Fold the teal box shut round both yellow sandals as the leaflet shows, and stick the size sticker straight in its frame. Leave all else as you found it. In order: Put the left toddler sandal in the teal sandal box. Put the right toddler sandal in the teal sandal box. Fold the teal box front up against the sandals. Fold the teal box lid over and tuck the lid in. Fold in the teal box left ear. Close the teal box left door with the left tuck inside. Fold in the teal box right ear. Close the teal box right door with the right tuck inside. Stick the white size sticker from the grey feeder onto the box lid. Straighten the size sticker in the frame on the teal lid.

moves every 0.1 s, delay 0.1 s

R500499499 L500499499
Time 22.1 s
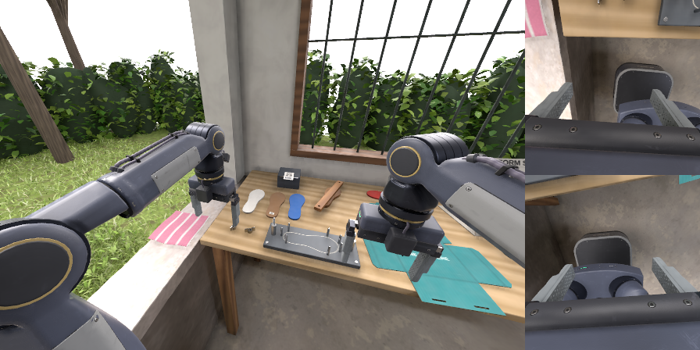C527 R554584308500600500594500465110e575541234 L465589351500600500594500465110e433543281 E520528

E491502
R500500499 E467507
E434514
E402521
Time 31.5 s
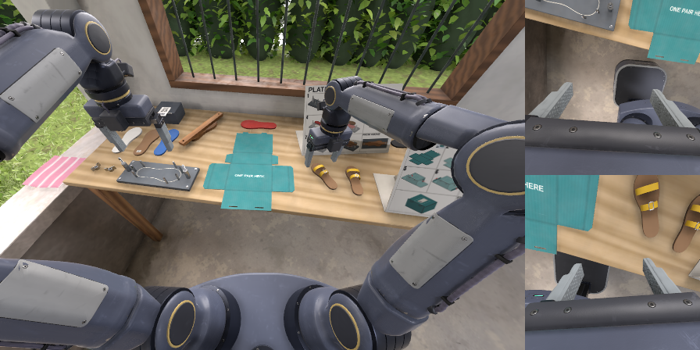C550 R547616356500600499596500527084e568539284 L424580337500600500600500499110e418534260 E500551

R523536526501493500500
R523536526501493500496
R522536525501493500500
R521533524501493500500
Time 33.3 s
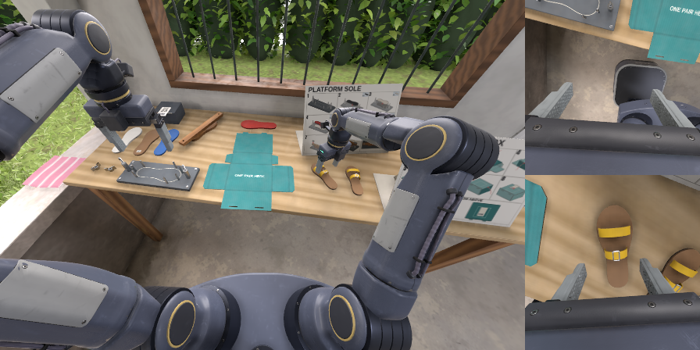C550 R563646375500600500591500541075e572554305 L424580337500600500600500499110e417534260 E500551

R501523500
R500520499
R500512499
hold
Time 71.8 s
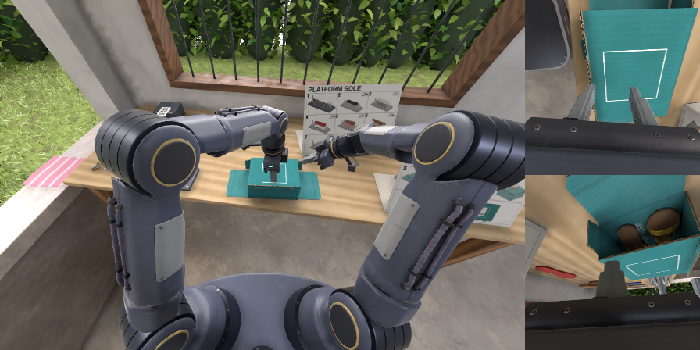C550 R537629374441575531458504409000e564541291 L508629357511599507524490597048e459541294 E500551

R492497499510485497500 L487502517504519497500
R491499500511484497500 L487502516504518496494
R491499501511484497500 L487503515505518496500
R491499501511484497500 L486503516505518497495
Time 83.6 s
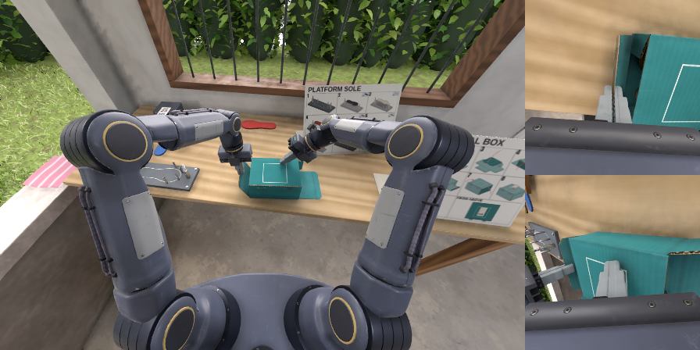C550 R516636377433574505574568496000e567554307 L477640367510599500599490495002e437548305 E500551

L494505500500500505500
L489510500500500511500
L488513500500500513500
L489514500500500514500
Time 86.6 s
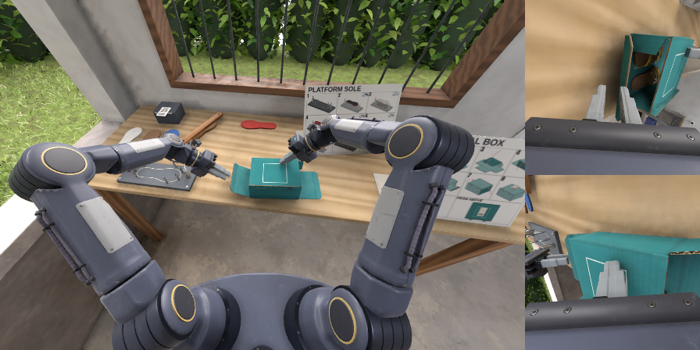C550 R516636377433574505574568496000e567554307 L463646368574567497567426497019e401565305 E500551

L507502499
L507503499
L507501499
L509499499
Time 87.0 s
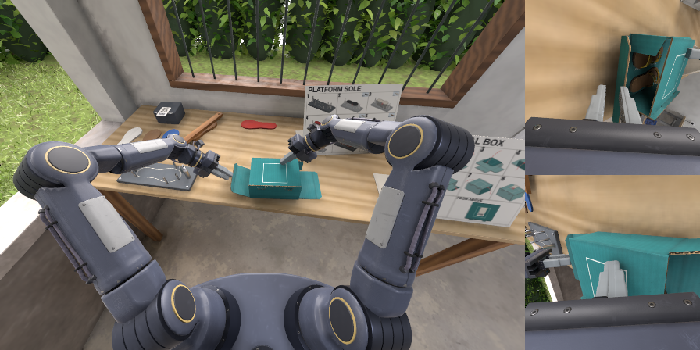C550 R517636377433574505574567496000e567554307 L466647368574567497567426497019e401566306 E500551

L511498499
L512498499
L513499499
L514499499500500499500
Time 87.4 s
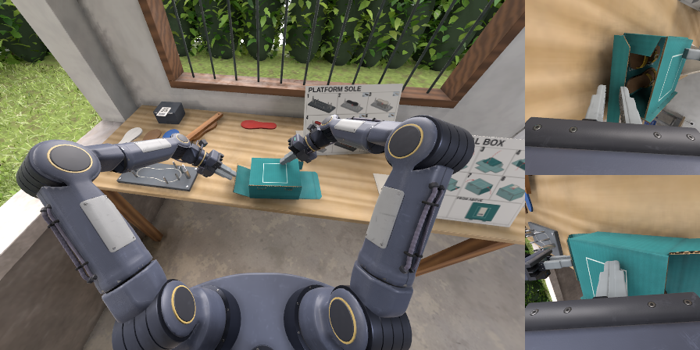C550 R517636377433574505574567496000e567554307 L470646367574567497567426497019e403565307 E500551

L516497499500500496500
L517494499500500493500
L517493499500500491500
L518494499499500490500
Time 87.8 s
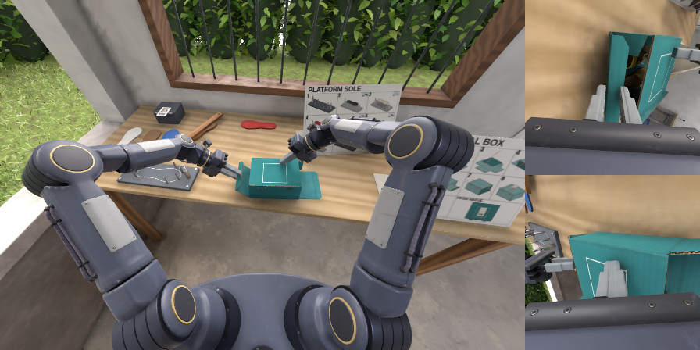C550 R516636377433574505574567496000e567554307 L476643367580560496560420497019e402567308 E500551

L517497499499500491500
L516499499500500492500
L515500499500500491500
L514500498500500491500
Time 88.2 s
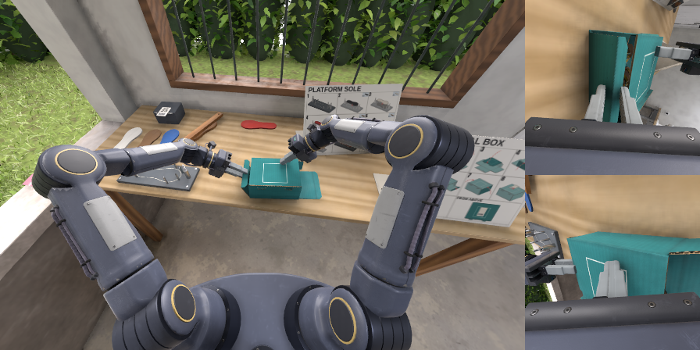C550 R516636377433574505574568496000e567554307 L483642367589546496546411498020e400573310 E500551

L509500499500500494500
L505499499500500497500
L503499499
hold
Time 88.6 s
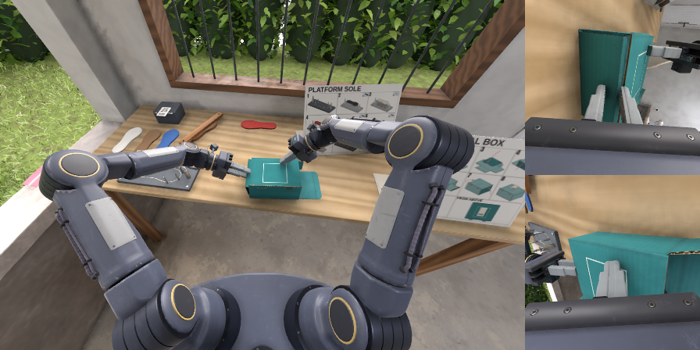C550 R517636377433574505574567496000e567554307 L484641367590542496542409498020e398575311 E500551

hold
hold
L502496499500500499503
L503492499500500498500
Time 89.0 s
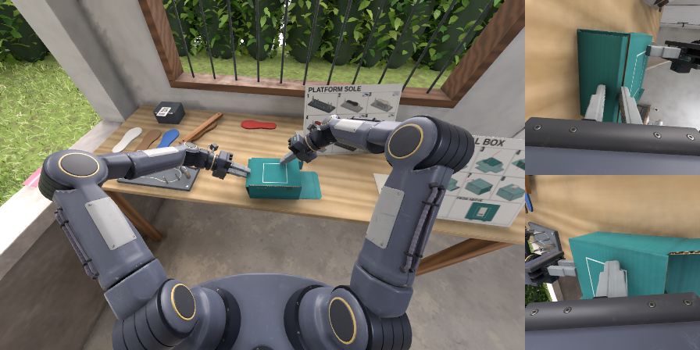C550 R516636377433574505574567496000e567554307 L484640367591542496542409498019e398575311 E500551

L506492499500500498503
L509495498
L510498498
L509499499
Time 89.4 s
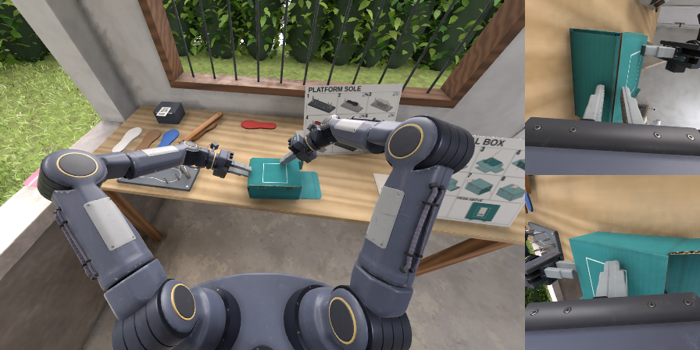C550 R517636377433574505574567496000e567553307 L486639367591541496541409498022e399575311 E500551

L506499499
hold
hold
L497498499500500499505
R499505498499500499500 L492493499
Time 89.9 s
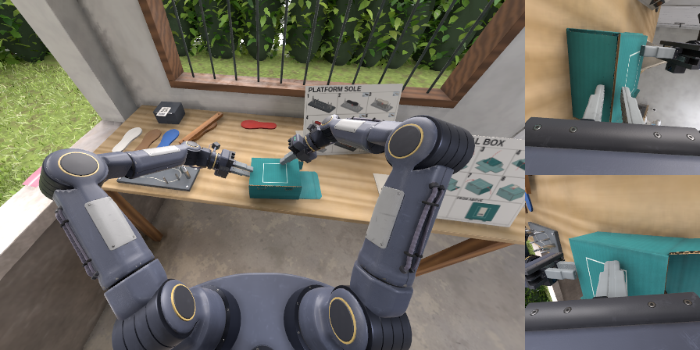C550 R516636377433574505574568496000e567553307 L487638366591541496541409498022e399575311 E500551

R503494501499500497500 L493478500500500500500
R511484505499500495500 L500465501500500502500
R525485512500500492500 L512469505500500507500
R537495517499499488500 L522481509500500511500
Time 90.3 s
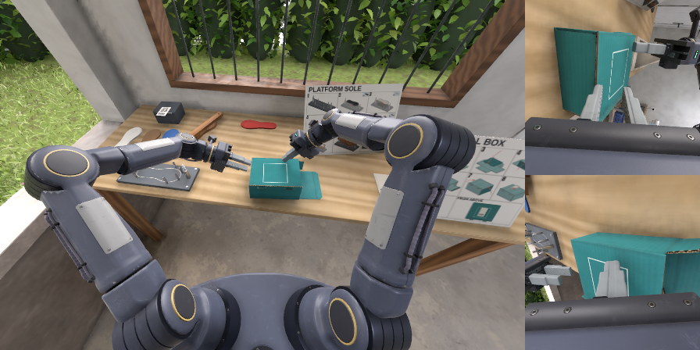C550 R522632379438579504579562496000e566552306 L487627368589545496545411498028e402566307 E500551

R541504520499499487500 L529493513501500514500
R541507521500499487500 L532498514501500516500
R533514515500500489500 L532500514501500516500
R524523510500500492500 L531501514501500516500
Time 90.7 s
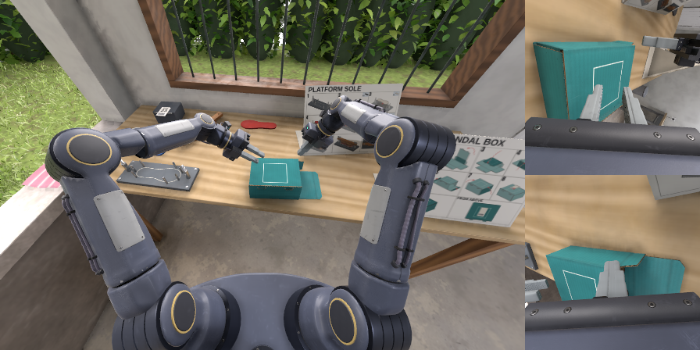C550 R539636388454589502589546496000e564558312 L500626374577564496564423497028e418560312 E500551

R513533503500500496500 L523504510501500513500
R506537498500500498500e498513511 L516508507501500509500
R501524497 L507513503
R499508498 L502517500500500501500
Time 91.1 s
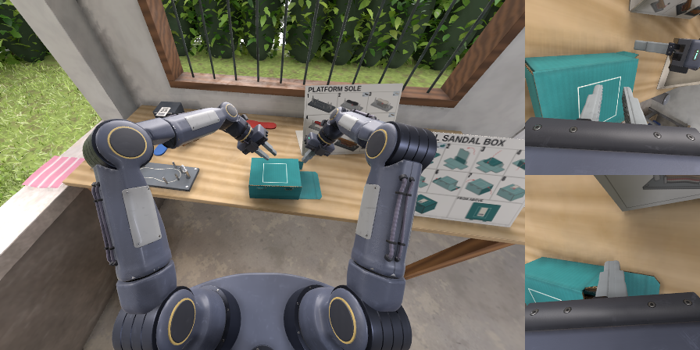C550 R542649388457590502590543496000e564563316 L508629377567574497574433496028e429560315 E500551

L499517499
L499516499
L499509499
L500508499
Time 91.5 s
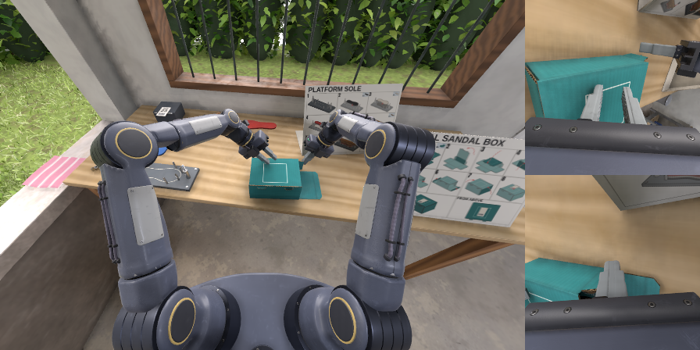C550 R542649388457590502590543496000e564563316 L508634378567574497574433496026e429562317 E500551

hold
hold
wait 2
R499501493500500501500
R499504487500501502500
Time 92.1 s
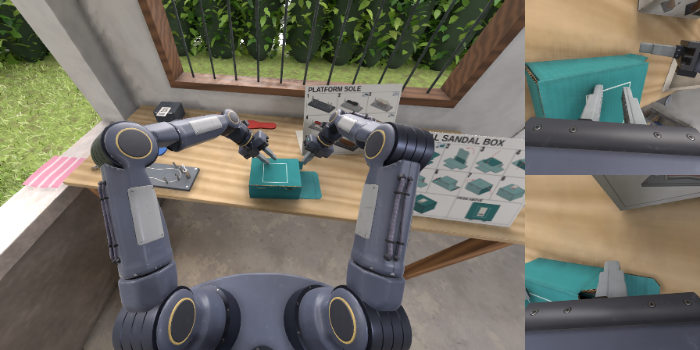C550 R542650387457590502590543496000e564562316 L508634378567574497574433496026e429563317 E500551

R498503484500501505500
R495501484501500508500
R491501485501500510500
R488501486500500511500
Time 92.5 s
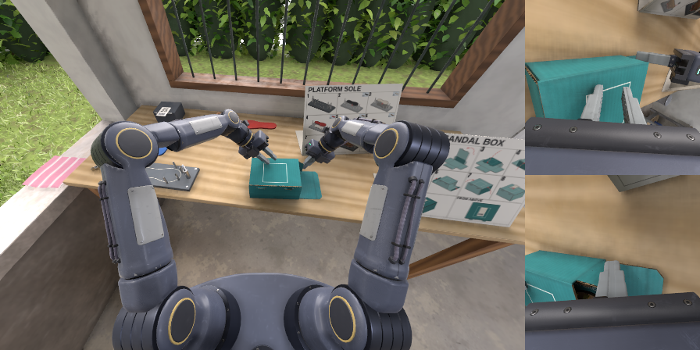C550 R541651382449586504586551495000e569560312 L508634378567574497574433496026e429563318 E500551

R491501485500499509500
R494500484500499507500
R492499489500500507500
R487500496500500508500
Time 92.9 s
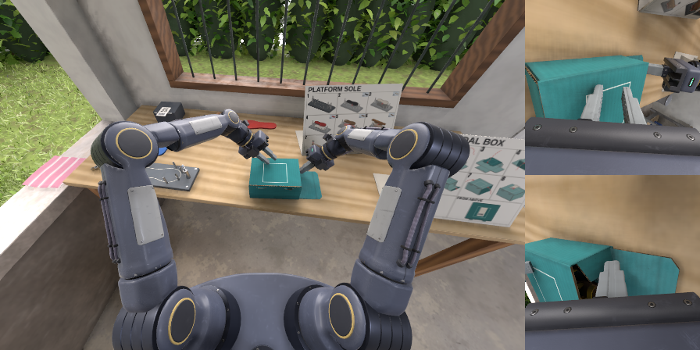C550 R536651376437578504578563496000e574559310 L508634378567574497574433496026e429563318 E500551

R487500502500500506500
R488500507
R490500511
R494499511
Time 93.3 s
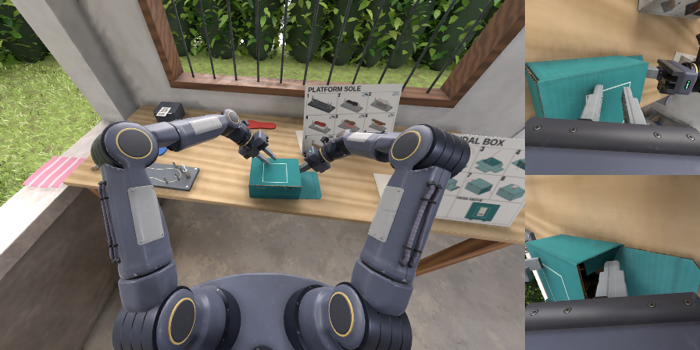C550 R532651377433574503574567496000e574562312 L508634378567574497574433496026e429563318 E500551

R498499507500500500500
R501499501
R508498491501500499500
R517496482501500497510
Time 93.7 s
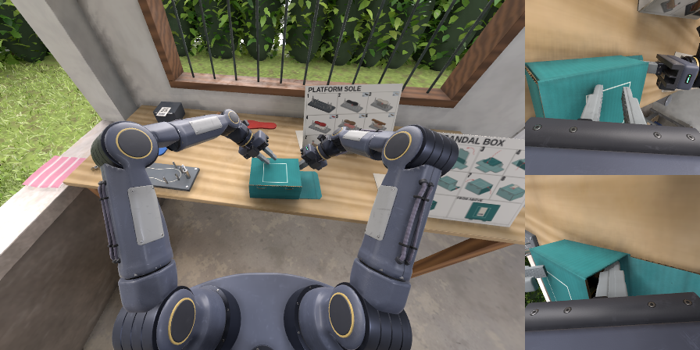C550 R531651379433574503574567496000e574562312 L508634378567574497574433496026e429563318 E500551

R524494482500500494506
R527493486499500491512
R523496488499500488500
R517500489499500485512
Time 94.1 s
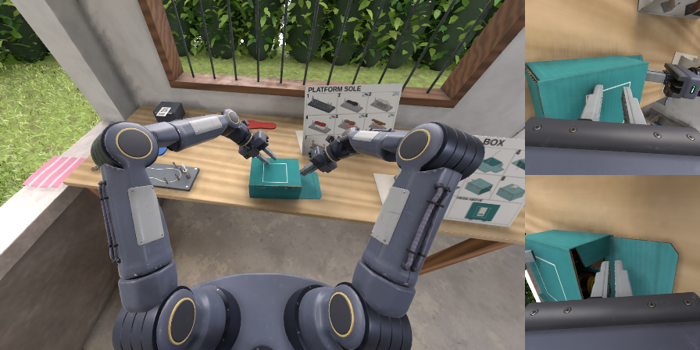C550 R542649372441581503581559496003e574555306 L508634378567574497574433496026e429563318 E500551

R513503489499500483500
R513504489499500482523
R514504490499500482500
R514503490499500483510
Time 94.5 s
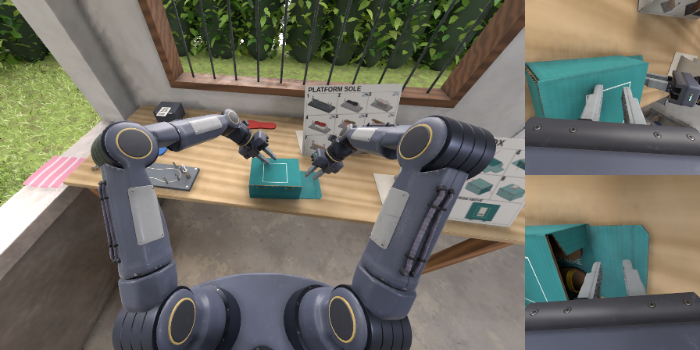C550 R549651367467594501594533495032e567549303 L508634378567574497574433496026e429563318 E500551

R514503490500500483500
R513502490500500484500
R507501493499500490500
hold
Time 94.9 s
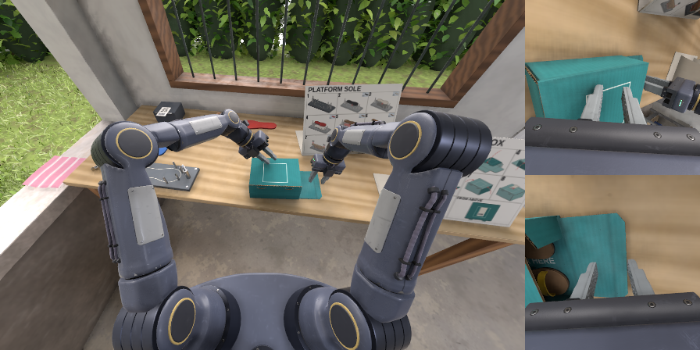C550 R554652363487599501599513495042e560546300 L508634378567574497574433496026e429563318 E500551

hold
hold
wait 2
R500503500
R499507500
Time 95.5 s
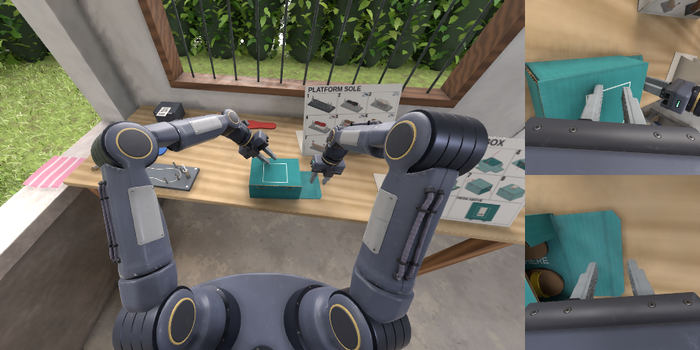C550 R554652363488599500599512495042e560546301 L508634378567574497574433496026e429563318 E500551

R499509500
R498508500
R496505500
R494501500
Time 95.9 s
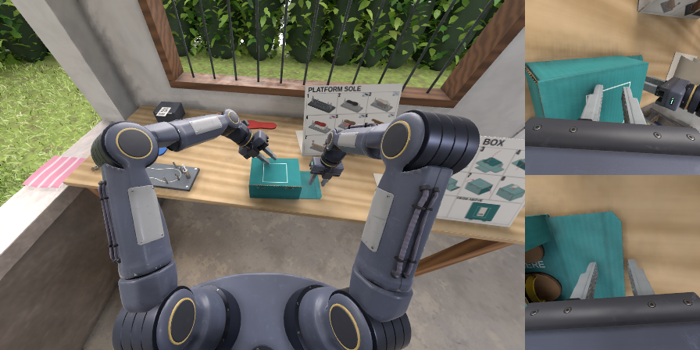C550 R553656363488599500599512495042e559548303 L508634378567574497574433496026e429563318 E500551

R493499500
R493500500
R493499500
hold
